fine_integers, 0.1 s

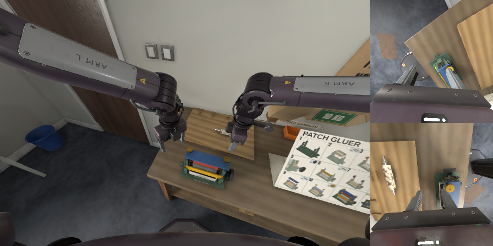R 450 -213 987, 0 0 -100, -96 30 0, 50. L 430 49 1015, 1 0 -100, 56 -83 0, 80. Base. Camera 136 -2 1451, 69 0 -73, 0 -100 0
45030,-21317,98682,18637,-25288,-63,4979,42955,4875,101489,29993,9250,89,7956,0,0,0

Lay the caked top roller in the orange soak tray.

47221,-22243,98541,24011,-20246,23,4979,42513,6722,101729,29600,10474,75,8098,-8,4,1
